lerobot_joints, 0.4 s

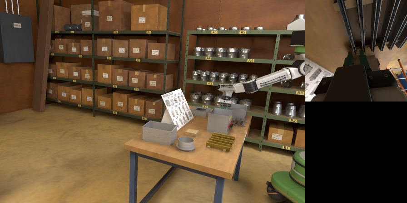R joints 19 65 92 71 -54 -95 43, 648 -412 79, 24 24 -94, -70 71 0, 22. Torso joints 469. Base. Camera 1842 1213 604, -30 -93 -22, -95 30 4
{"j1.pos": 19.4, "j2.pos": 65.3, "j3.pos": 91.9, "j4.pos": 70.6, "j5.pos": -53.6, "j6.pos": -95.0, "j7.pos": 42.5, "grip.pos": 24, "t1.pos": 469.5, "forward.pos": 0.0, "left.pos": 0.0, "turn_left.pos": 0.0}

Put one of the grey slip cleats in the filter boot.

{"j1.pos": 20.0, "j2.pos": 65.1, "j3.pos": 91.6, "j4.pos": 69.2, "j5.pos": -53.4, "j6.pos": -94.3, "j7.pos": 43.5, "grip.pos": 24, "t1.pos": 469.5, "forward.pos": 0.0, "left.pos": 0.1, "turn_left.pos": 0.0}
